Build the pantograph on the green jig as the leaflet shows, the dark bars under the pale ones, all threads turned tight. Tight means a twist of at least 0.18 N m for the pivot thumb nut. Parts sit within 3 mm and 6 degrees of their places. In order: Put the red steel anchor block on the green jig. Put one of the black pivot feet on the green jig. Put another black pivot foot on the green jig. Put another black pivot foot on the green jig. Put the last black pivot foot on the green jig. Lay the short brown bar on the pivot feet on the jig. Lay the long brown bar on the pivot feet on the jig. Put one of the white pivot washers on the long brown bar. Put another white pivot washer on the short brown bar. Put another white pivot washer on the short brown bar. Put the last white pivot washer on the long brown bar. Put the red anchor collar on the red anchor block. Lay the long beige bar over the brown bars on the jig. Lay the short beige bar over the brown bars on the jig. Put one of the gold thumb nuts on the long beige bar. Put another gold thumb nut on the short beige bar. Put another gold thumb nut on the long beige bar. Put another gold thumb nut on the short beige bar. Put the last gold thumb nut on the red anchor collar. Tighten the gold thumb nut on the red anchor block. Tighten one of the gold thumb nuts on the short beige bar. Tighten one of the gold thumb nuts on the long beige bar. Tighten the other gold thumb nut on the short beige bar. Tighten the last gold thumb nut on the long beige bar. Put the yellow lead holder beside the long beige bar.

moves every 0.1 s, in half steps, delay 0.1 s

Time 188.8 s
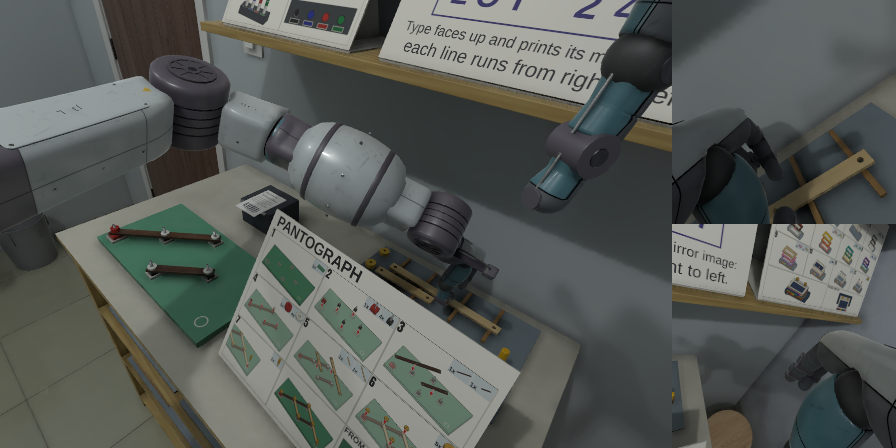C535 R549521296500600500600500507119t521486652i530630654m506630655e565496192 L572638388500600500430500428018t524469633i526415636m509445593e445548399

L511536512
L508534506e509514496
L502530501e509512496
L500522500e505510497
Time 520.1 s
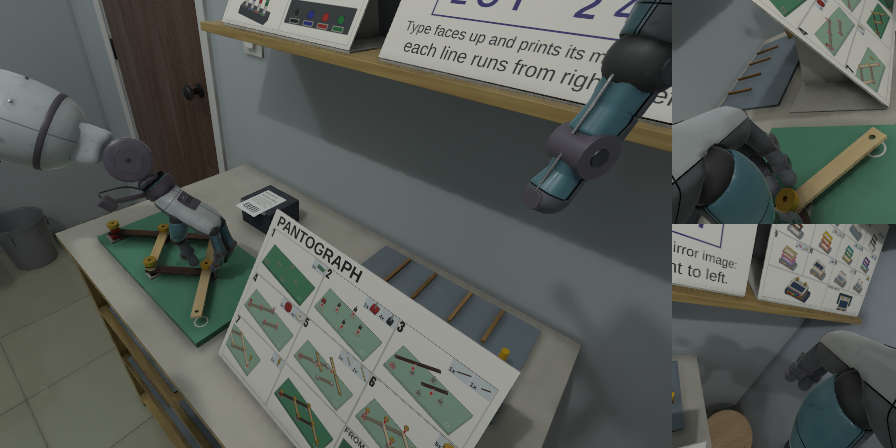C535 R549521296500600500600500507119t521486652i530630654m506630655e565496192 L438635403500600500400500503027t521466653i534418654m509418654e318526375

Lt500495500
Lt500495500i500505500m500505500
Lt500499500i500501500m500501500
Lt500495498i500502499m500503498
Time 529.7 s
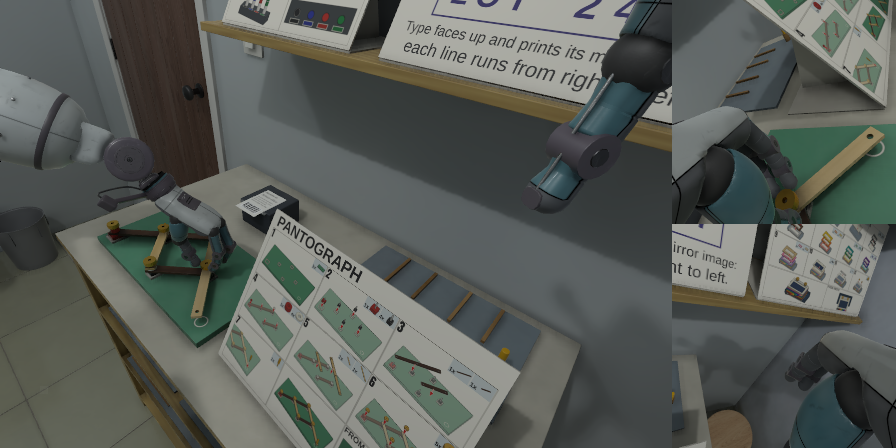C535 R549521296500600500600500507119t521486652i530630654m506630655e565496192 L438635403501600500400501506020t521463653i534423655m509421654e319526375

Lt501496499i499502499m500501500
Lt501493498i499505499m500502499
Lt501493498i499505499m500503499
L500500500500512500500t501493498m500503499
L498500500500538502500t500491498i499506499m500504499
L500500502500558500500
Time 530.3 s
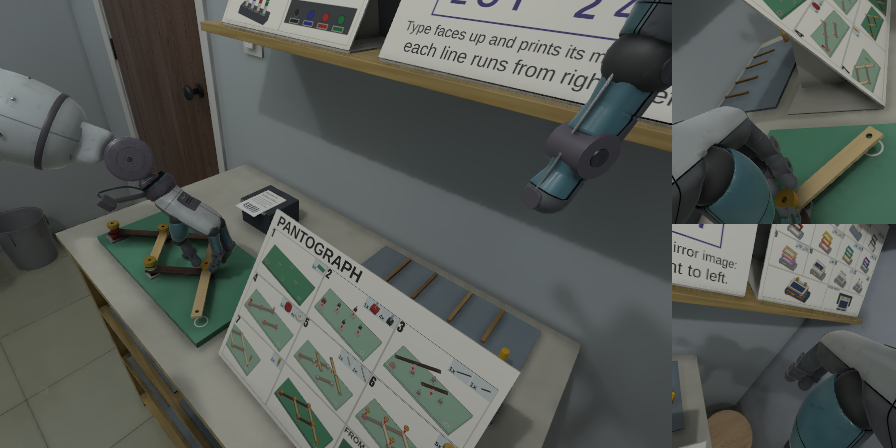C535 R549521296500600500600500507119t521486652i530630654m506630655e565496192 L438635403501600500400501508017t522461653i533423655m509422654e319526375

L500500502500572500500t500491498i499506498m500505499
L500502502498588500500t501489497i499507497m500505498
L502502501499604502500t501488497m500505498
L502502501499612502500
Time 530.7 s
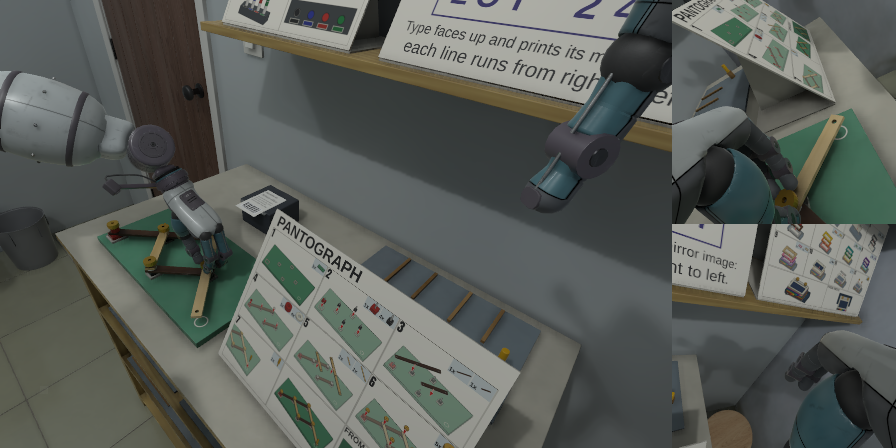C535 R549521296500600500600500507119t521486652i530630654m506630655e565496192 L438635403501600501417501555016t521460653i533424654m509423654e323536381

L502502501500614502500
L502502501500614502500t501488496
L502502501501614504500
L502502500501614506500
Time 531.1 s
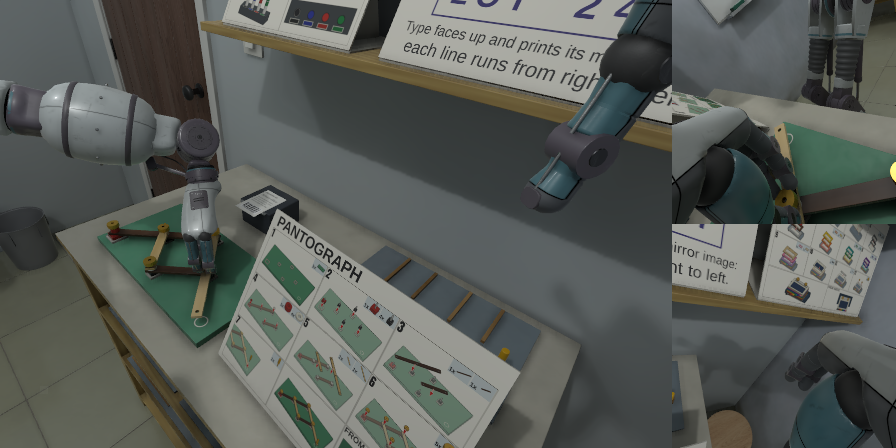C535 R549521296500600499600500507119t521486652i530630654m506630655e565496192 L438635403503600500481500598016t522460653i533424654m509423654e337550392

L502502500501604506500e573548532
L502502500501566506500
hold
hold
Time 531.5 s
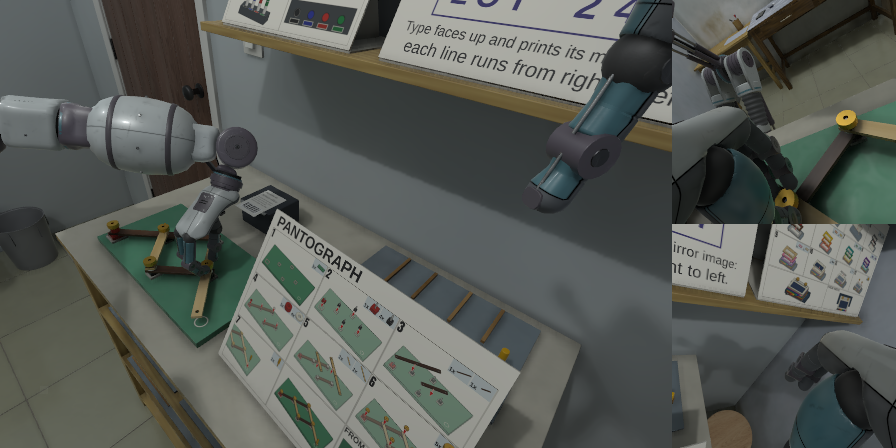C535 R549521296500600499600500507119t521486652i530630654m506630655e565496192 L438635403502600499547500588016t523460653i533424654m509423654e350559398

hold
L498502500500486500500t499491498i499505499m500503499
L498502500500468500500t500497500i500501500m500501500
L498502500498438500500t500501500i500499500m500499500
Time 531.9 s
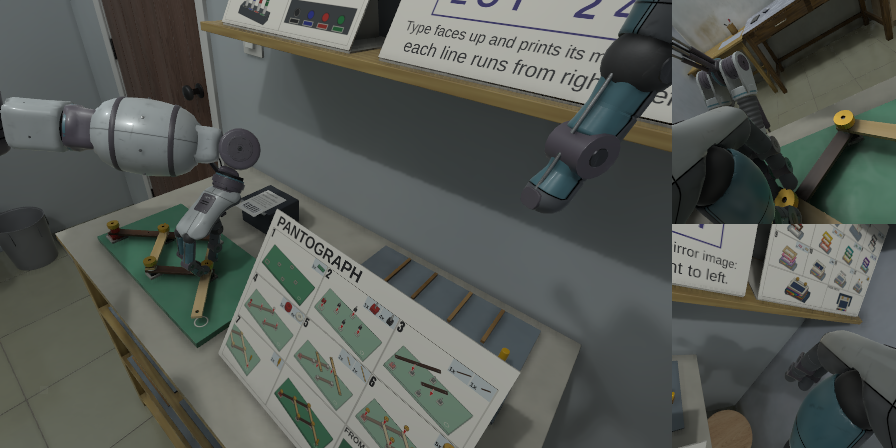C535 R549521296500600500600500507119t521486652i530630654m506630655e565496192 L438635403501600500546500589016t523461653i533424654m509423654e351559398

L498502500496412501500
L496502501496396499500t501500500i500499500m500499500
L496500501495394497500t501500500i500499500m500499500
L496500501495392497500t502502500i500497500m500497500
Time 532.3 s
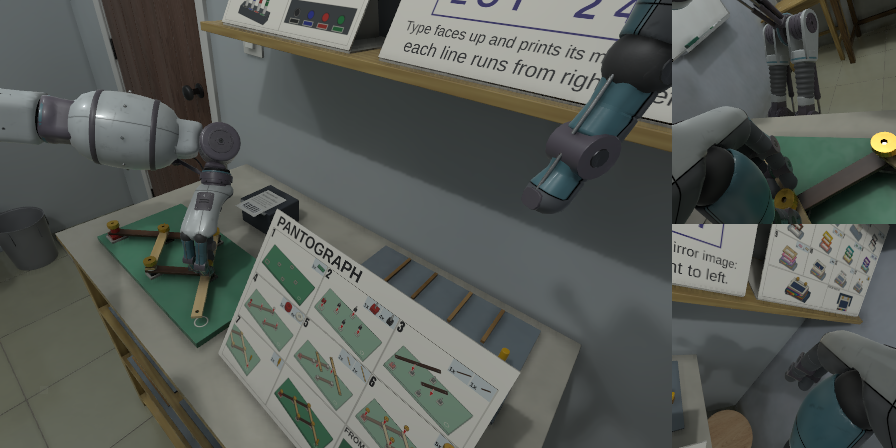C535 R549521296500600500600500507119t521486652i530630654m506630655e565496192 L438636403500600498492502600020t521463653i534423654m509422654e341553394

L496500501497392495500t502503500i500497500e420430445
L496500499499392494500
L496500499498394492500
L495498497498400492500t500501500
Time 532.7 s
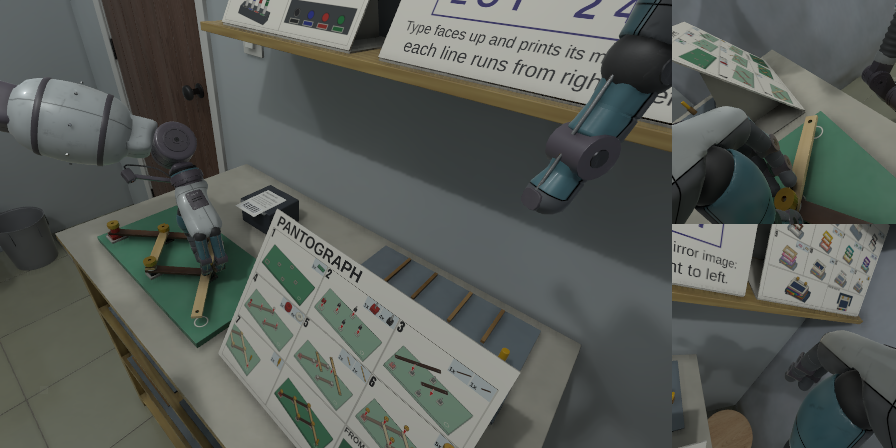C535 R549521296500600499600500507119t521486652i530630654m506630655e565496192 L438636403502600497426503567025t523465653i534419654m509419654e326540384

L496498499500408492500t499501500i500499500m500499500e460432450
L498498499501428494500
L500500498501454496500t498501500i500499500
L500500498501474496500i500499500
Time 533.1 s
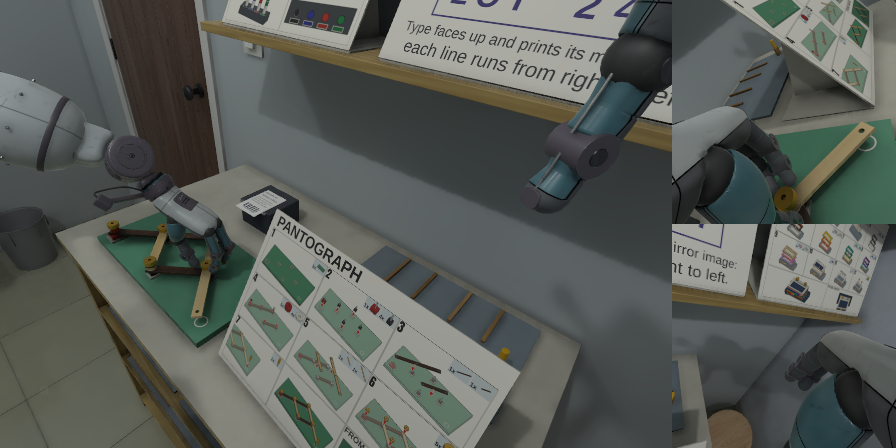C535 R549521296500600500600500507119t521486652i530630654m506630655e565496192 L437636403506600499401506510027t523466653i534419654m509418654e318526374

L500500500501480498500e501480494
L500500500501482498500
L500500500501482498500e503480497
L498500500502482500500e508474498
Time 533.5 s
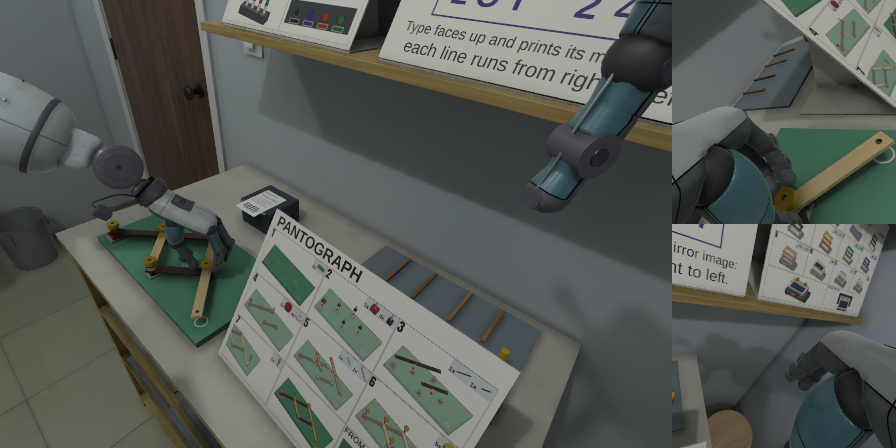C535 R549521296500600499600500507119t521486652i530630654m506630655e565496192 L437636403508600500401508493028t521467653i534418654m509418654e318520373

L500498500500482500500
L500500500500482500500e515470503
L500500498500482498500
L500500498501482498500
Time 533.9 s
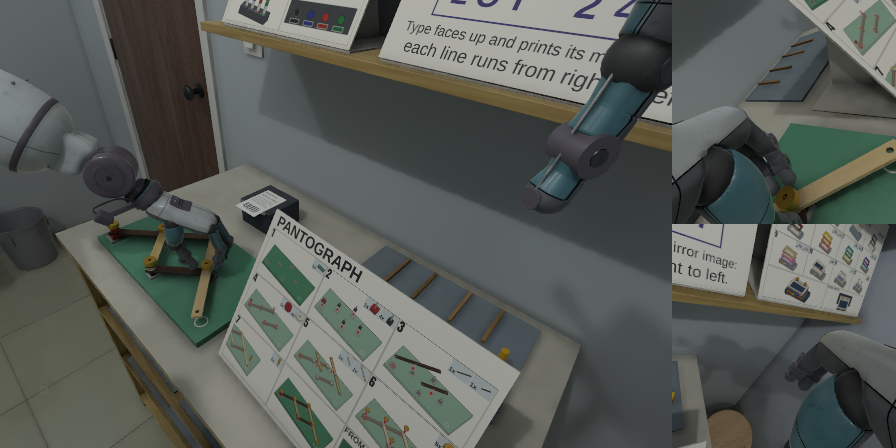C535 R549521296500600499600500507119t521486652i530630654m506630655e565496192 L437636403508600501402508481028t521467653i534418654m509418654e321515373

L498498500501482498500
L500498502502488500500e479526490
L500500502500494500500
hold
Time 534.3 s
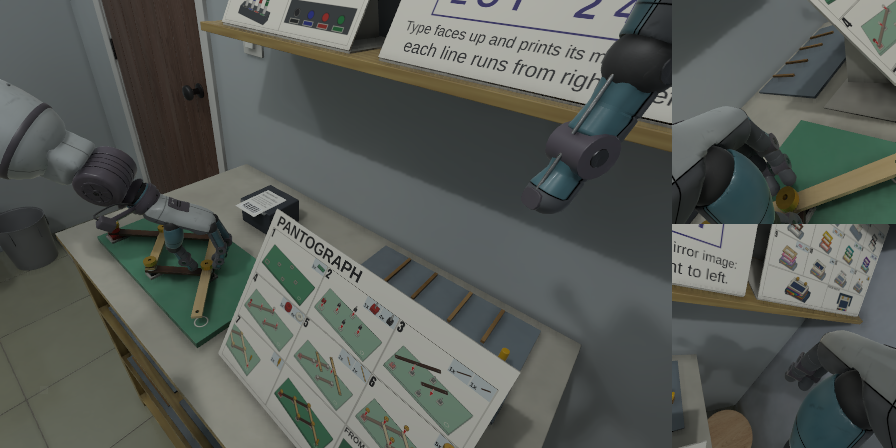C535 R549521296500600500600500507119t521486652i530630654m506630655e565496192 L437636403509600502405510470028t521467653i534418654m509418654e317518371

hold
hold
Lt500496500i500504500m500504500
Lt500493500i500507500m500507500
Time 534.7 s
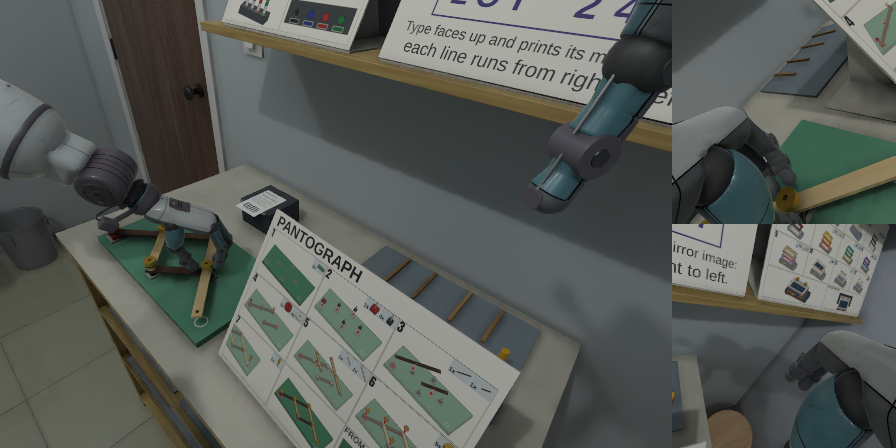C535 R549521296500600500600500507119t521486652i530630654m506630655e565496192 L437636403509600502405509469028t521467653i534418654m509418654e317518371

Lt500493500m500503500
L500500500t501496499i499502499m500501499
Lt502486495i498506497m499505497
Lt503475490i498512495m499511495
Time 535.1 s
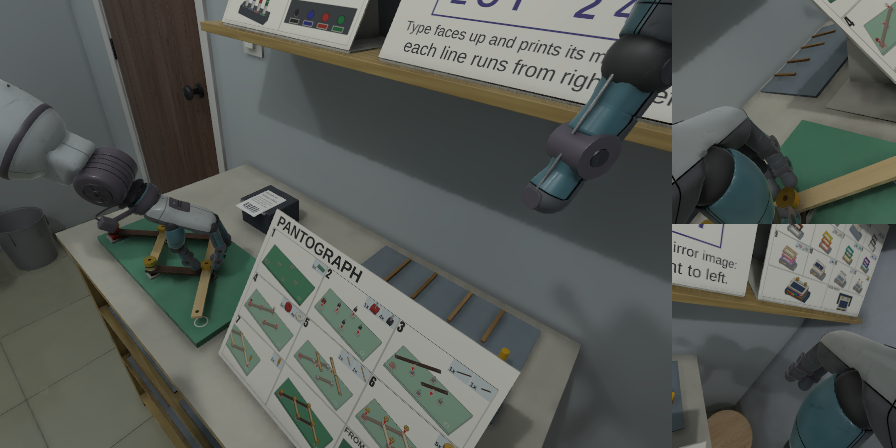C535 R549521296500600500600500507119t521486652i530630654m506630655e565496192 L437636403509600502405509469018t522461653i534421654m509422654e317518371

Lt503473490i498514495m499512495
Lt503474490i498516495m499512495
L500498500500506500500t502479492i498513496m500509496
L500498500500512500500t502483495i498511497m500506498e518472508
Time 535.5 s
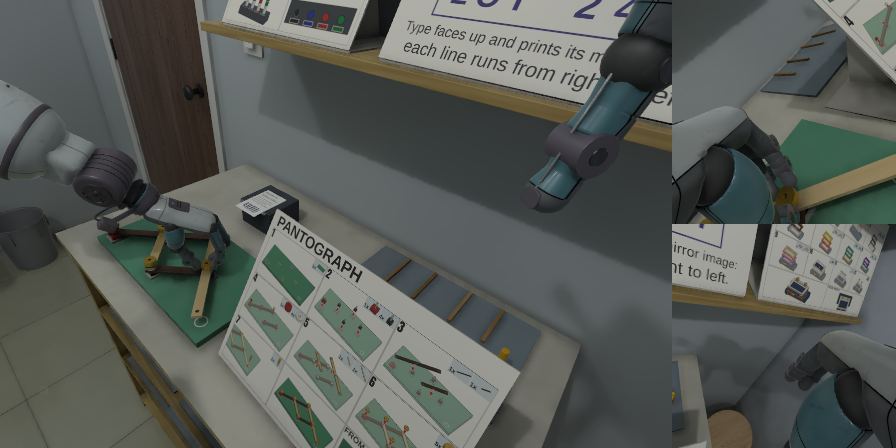C535 R549521296500600500600500507119t521486652i530630654m506630655e565496192 L437636403509600502405509469014t522458652i534422654m508425653e317518371

L500500498500514500500t501483495e525470511
L500500498500516500500e525474511
L500500500500516500500t501481493i498512496m500507497e519482510
L499500502500514500500t501478492i498514496m500509496
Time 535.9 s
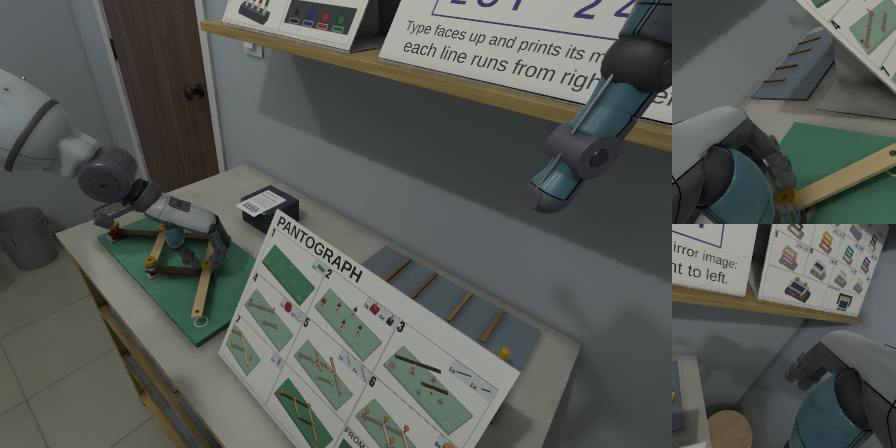C535 R549521296500600499600500507119t521486652i530630654m506630655e565496192 L437636403509600502403509479015t522458652i533421654m508424653e322513373

L500500502500514500500t501475490i498516495m500510495
L500500500500516500500t501479492i498514495m500509496
L500500500500516500500t501476491i498516495m500510496
L502500500500516500500t501474490
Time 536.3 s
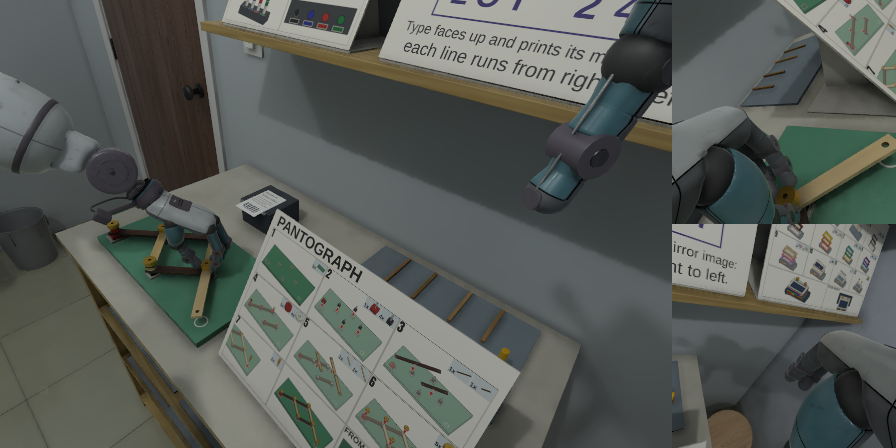C535 R549521296500600500600500507119t521486652i530630654m506630655e565496192 L437636403509600501401509489014t522458652i534421654m508425653e319518373

L502500500500516500500e492522500
L502500500500518500500
L500500500500532500500e500532508
L502500501500550500500
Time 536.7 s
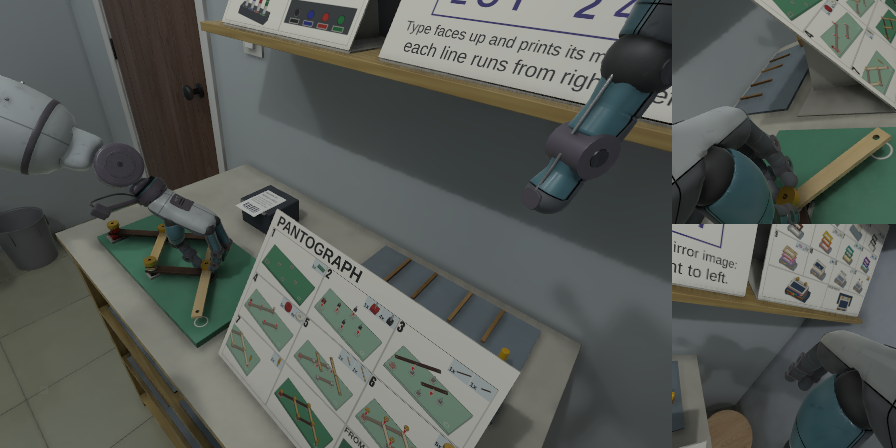C535 R549521296500600500600500507119t521486652i530630654m506630655e565496192 L437636404509600500400509502014t522458652i535422654m509425653e317524373

L502500501498562500500t501477491i497514495
L504500501498574500500t501480493i497513496m500508497
L504500501500586502500t501479492
L504500501500592502500t500481493i498512496m500507497
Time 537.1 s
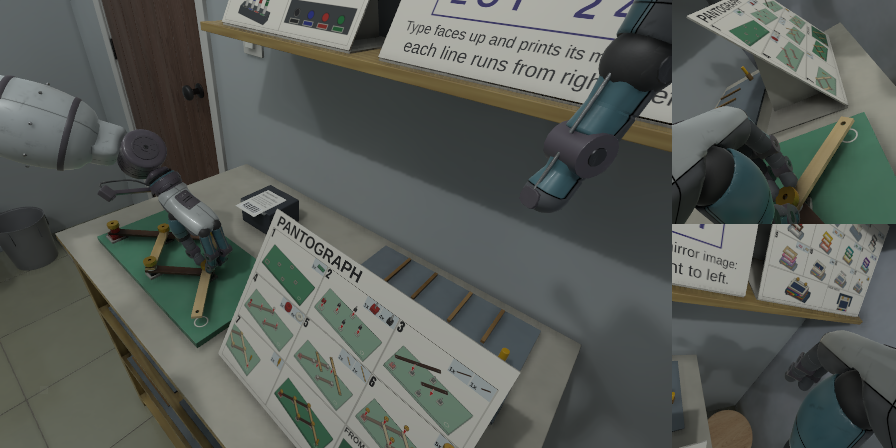C535 R549521296500600500600500507119t521486652i530630654m506630655e565496192 L438636404509600496412510547015t522458652i534422654m509425653e319534378

L504500499499586502500t500478492i498514495m500508496
L504500499499556502500t498475490i498516494m500508496
L501502498t497473489
Lt495473489
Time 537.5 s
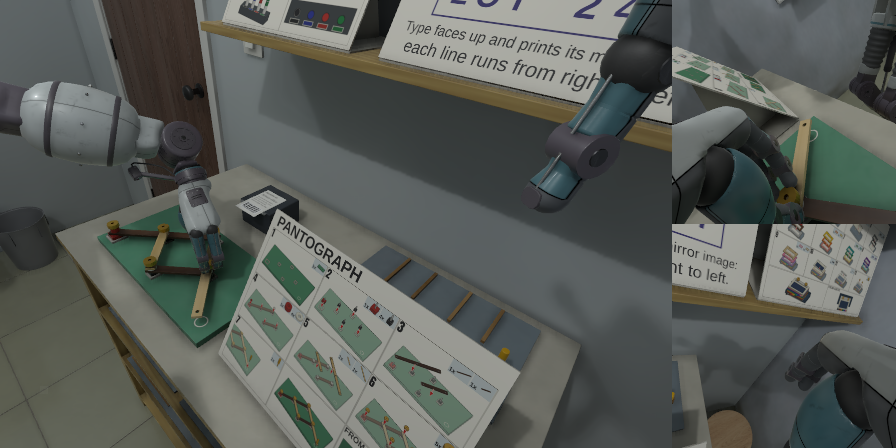C535 R549521296500600499600500507119t521486652i530630654m506630655e565496192 L438636404506600493444510582014t526459652i534422654m509427652e330544387

hold
L500502498500498502500t496479493i498512496m500505498
L500502498500488502500t498493498i499504499m500502499
L497502497500470502500t500501500i500499500m500499500
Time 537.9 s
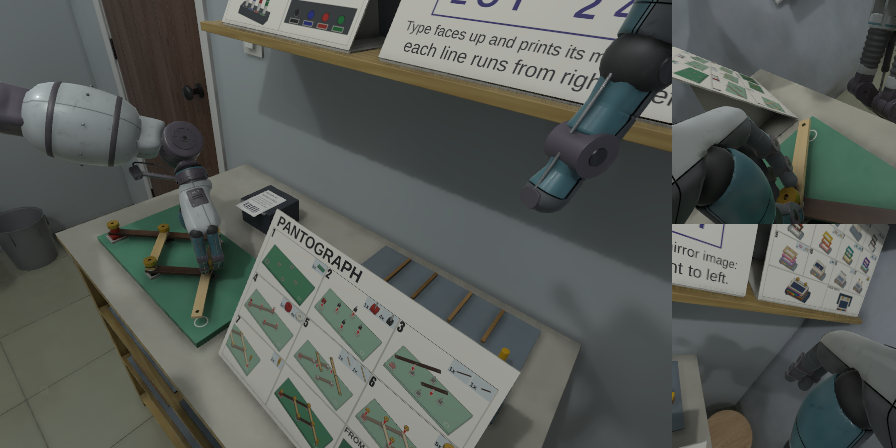C535 R549521296500600499600500507119t521486652i530630654m506630655e565496192 L438636404506600493443509582014t526459652i534422654m509427652e331545387

L497502495500442500500
L495502495500416500500t501500500i500499500m500499500
L495502495500404500500t501500500i500499500m500499500
L495500495500406498500t501501500i500497500m500497500
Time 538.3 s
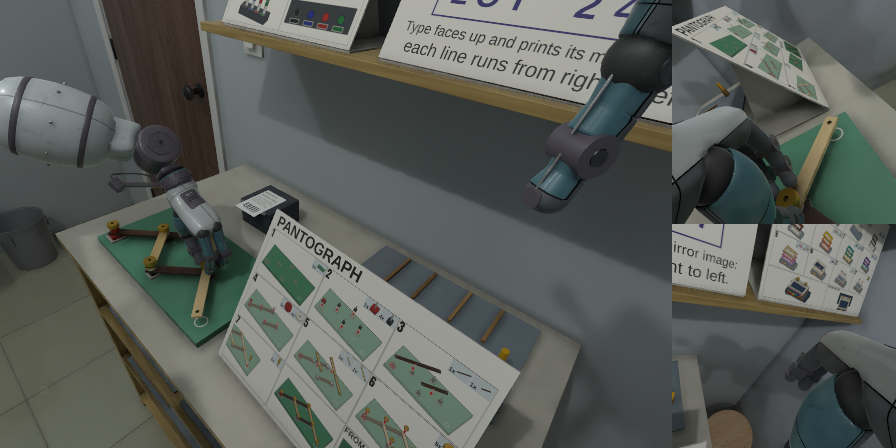C535 R549521296500600499600500507119t521486652i530630654m506630655e565496192 L438636404507600496413508549019t525462653i534420654m509424653e323538381

L495500497501430498500t501501499i500498500
L498498499501458498500i500499500m500498499
L500500500501474498500
L500500500501478498500
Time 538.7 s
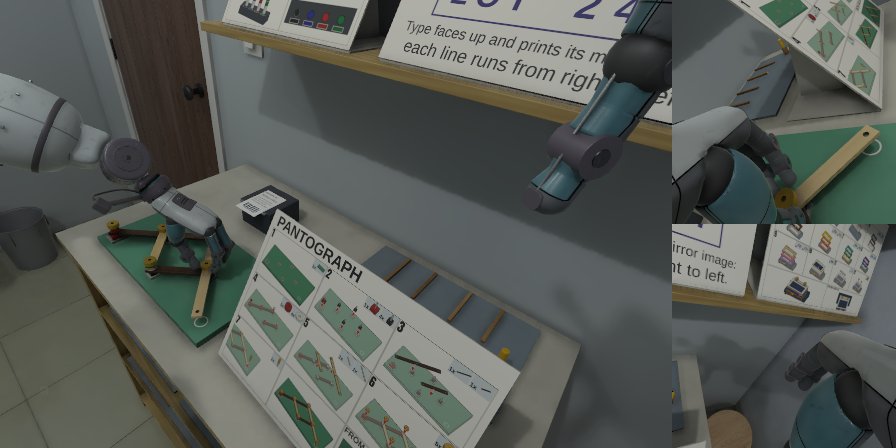C535 R549521296500600500600500507119t521486652i530630654m506630655e565496192 L438636403508600499401508508023t526463652i534418654m509421652e318526374

L498500499502480500500t499502501m500499501
L498498499502480500500t497502501m500498502
L500500498500480500500t497502501e508470498
L500500500500478500500
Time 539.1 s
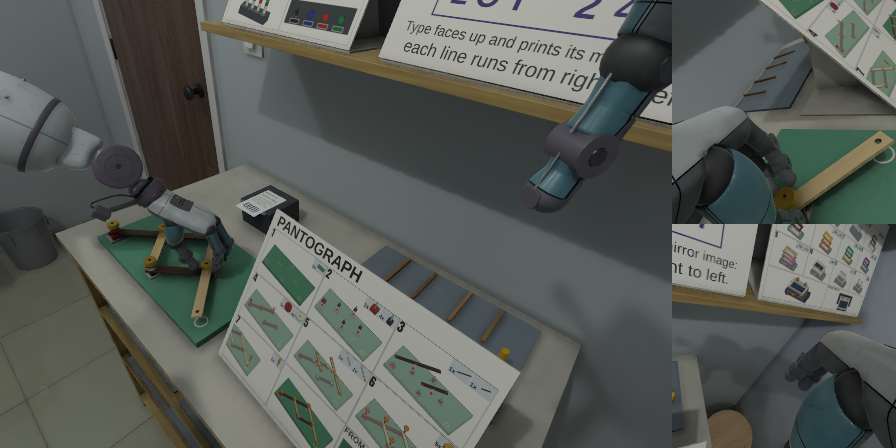C535 R549521296500600499600500507119t521486652i530630654m506630655e565496192 L437636403509600500401509493026t524465653i534418654m509419653e319519373

L500500502502478500500t498501500i500499500m500499500e530450505
L502500500502486500500e526456506
L503500497500494498500m500498500
Lm500499501
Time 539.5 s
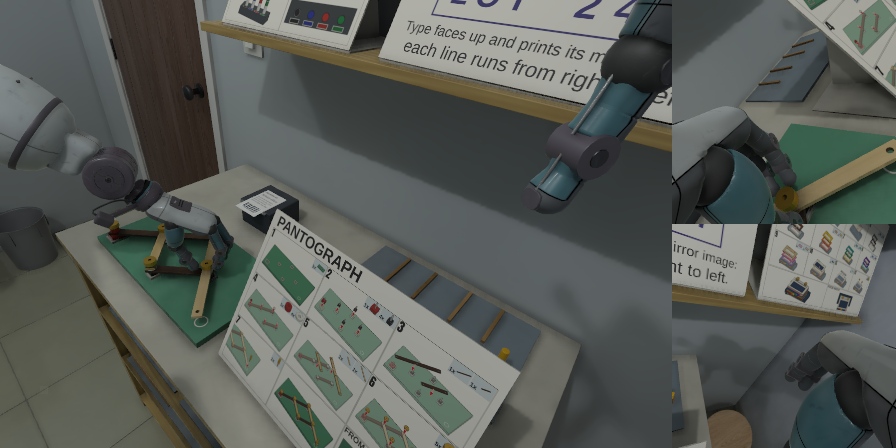C535 R549521296500600499600500507119t521486652i530630654m506630655e565496192 L438636403509600502402509482028t522466653i534417654m509418654e324511374

hold
Lm500499500
Lt499497500i500503500m500503500
Lt499494500i499507500m500506500
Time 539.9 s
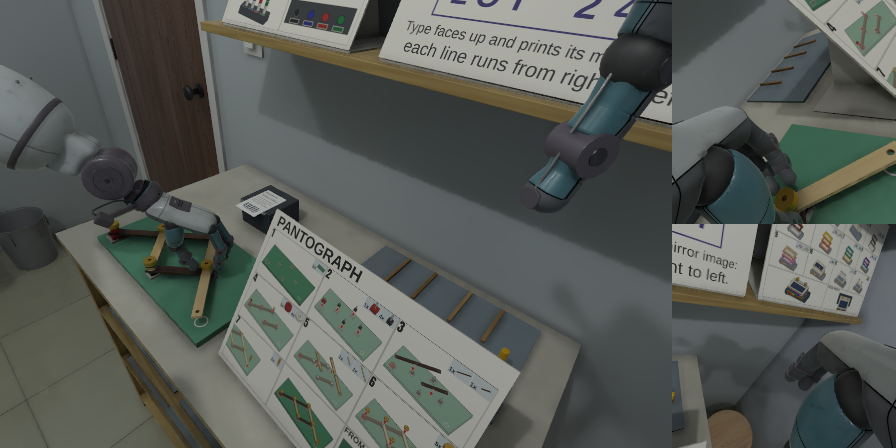C535 R549521296500600499600500507119t521486652i530630654m506630655e565496192 L437636403509600501402510481028t522466653i534417654m509417654e324511374

Lt500491500i500509500m500510500
Lt500497499i499501499m500502499
Lt502485496i499505498m500505497
Lt503475491i498510496m500509495
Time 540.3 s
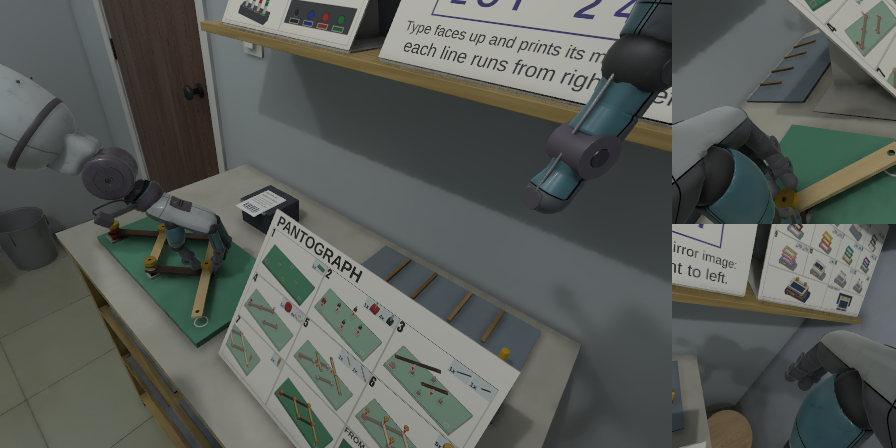C535 R549521296500600500600500507119t521486652i530630654m506630655e565496192 L438636403509600501402509481019t521462653i534422654m509423654e324511374

L499498502500504500500t502480493i499509497m500508496
L499498502500510500500t502480493i498510497m499508496
L500498500500516500500t502478492i498512496m499510496
L500500500500518500500t503475490i498513495m499511495
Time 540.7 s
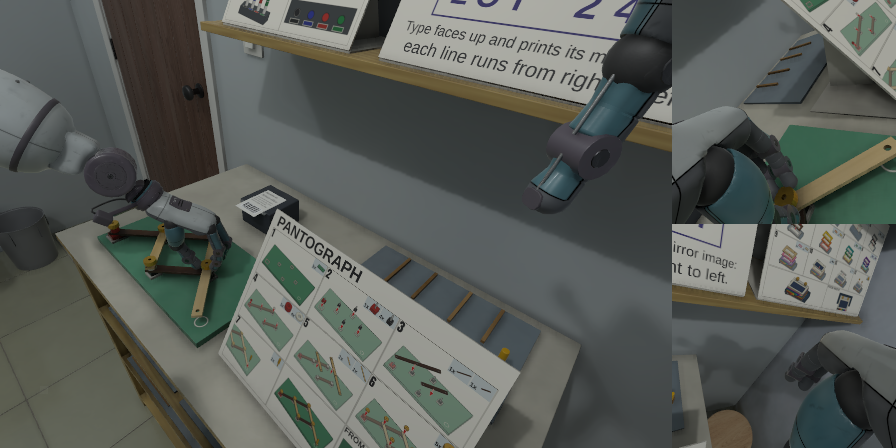C535 R549521296500600500600500507119t521486652i530630654m506630655e565496192 L437636403509600501402509486015t522459652i534422654m508424653e321515373

L502500500500518500500t503474490i498514495m500512495e487530499
L502498500500518500500t502481494i498511497m500508497
L502498500500518500500t500484494i498510497m500506497e497518503
L502498500500518500500t500482494i498511497m500507497
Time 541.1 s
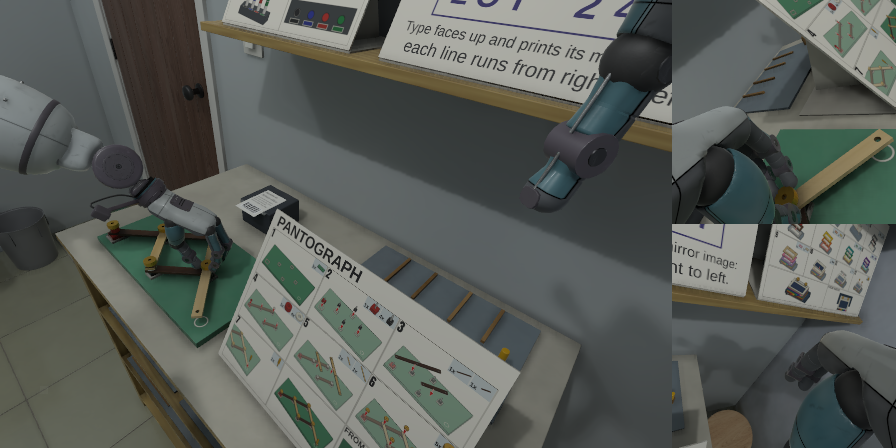C535 R549521296500600500600500507119t521486652i530630654m506630655e565496192 L437636403509600500400509498015t523459652i534422654m508425653e317522373

L502498500500518500500t500478492i498512496m500508497
L502498500500518500500t499475490i498514495m500509496
L502500500500528500500t499473490i498515495
L502500500500556500500m500509496
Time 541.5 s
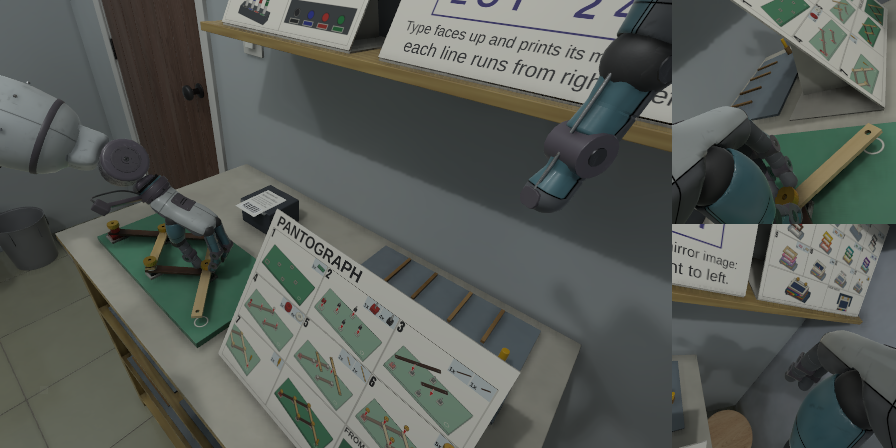C535 R549521296500600500600500507119t521486652i530630654m506630655e565496192 L437636404509600499401509511014t525458652i534422654m508425653e317526374

L502498501498580500500t498474490
L504498501498590500500
L504500501499592502500
L506500501500592502500
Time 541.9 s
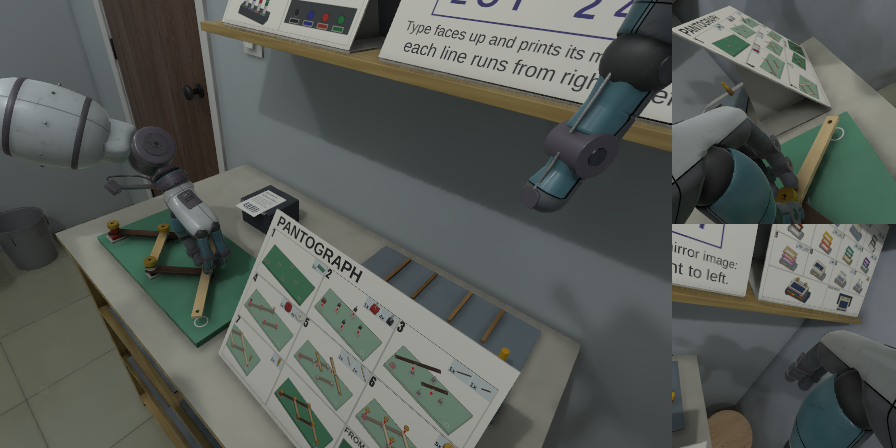C535 R549521296500600499600500507119t521486652i530630654m506630655e565496192 L438636404509600495421510561013t527458652i534423654m508426653e322537380

L504500501500580502500t493475490
L504500499499546502500
Lt486472489i497517494m501508497
hold
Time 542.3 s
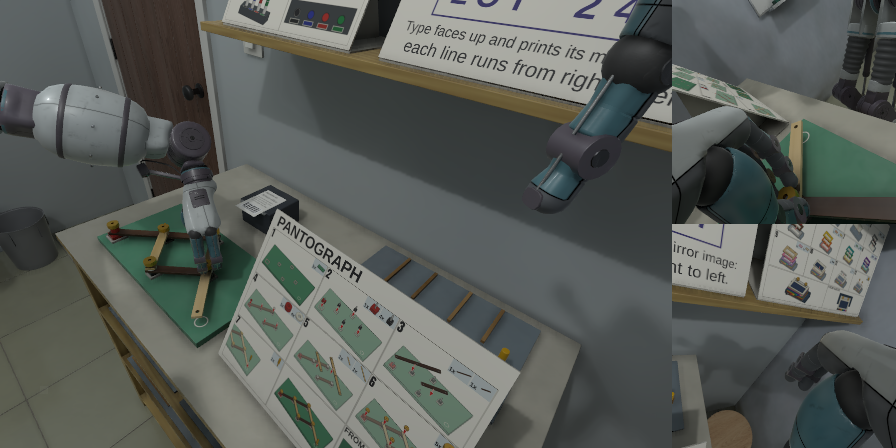C535 R549521296500600499600500507119t521486652i530630654m506630655e565496192 L438636404505600492454509588011t534457652i534422654m508429652e333547389

L498500499500504500500t483472488i497518494
Lt481472488
Lt480473489
L498500499500498498500t494484495i498511497m500504499
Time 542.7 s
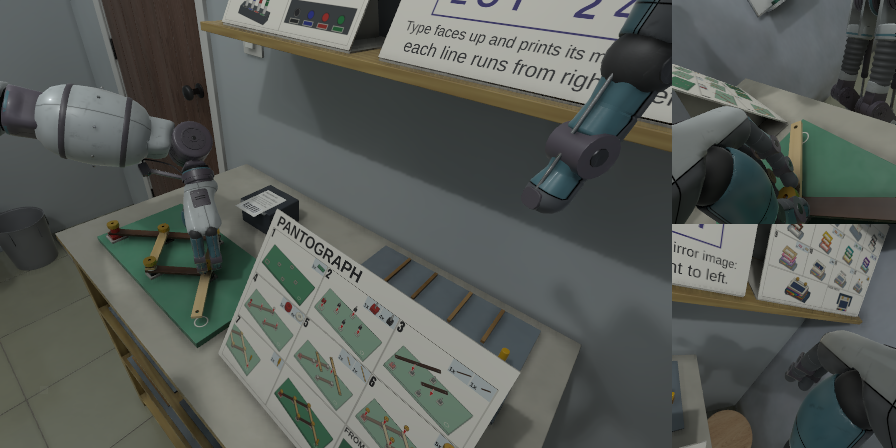C535 R549521296500600499600500507119t521486652i530630654m506630655e565496192 L438636404504600492454509588011t534457652i535423654m508429652e334547389

L498500499501486498500t498497500i500502500m500501500
L498500499501466498500t500501500i500499500m500499500
L495500497500438498500
L493500497500416498500t500500499i500499499m500499499
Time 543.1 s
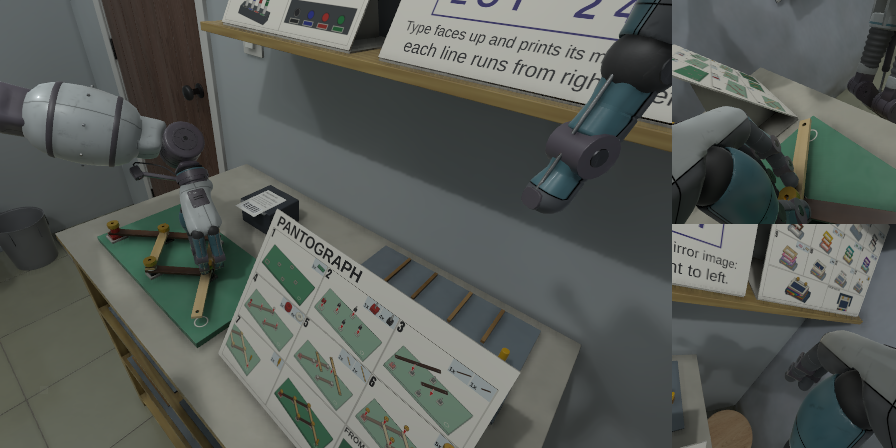C535 R549521296500600499600500507119t521486652i530630654m506630655e565496192 L439636404506600493439509579014t534459653i535421655m508428653e331545387

L493500496500404500500t500500499i500499499m500499499
L495498495501408498500t501502499i500495500m500497499
L495498497501424498500t495506500m501493500
L496500499501440498500t491506501i499497501m501492501
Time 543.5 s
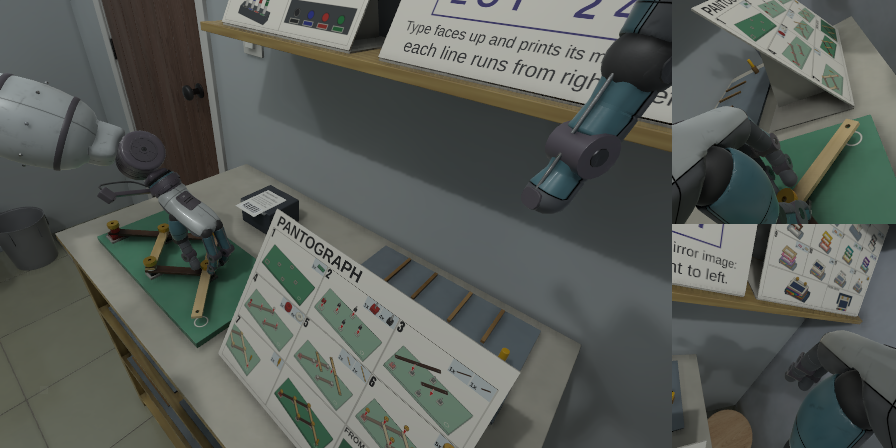C535 R549521296500600500600500507119t521486652i530630654m506630655e565496192 L438636403508600497404508527020t534461652i535418654m508423653e320532377

L498502500501446498500t490504501i499500500m501493502e493448479
L500500500501456498500t493502501i499501500m501498501e501452487
L500498498501468498500e509460494
L500496500502478500500t498500500m500502500e512460499
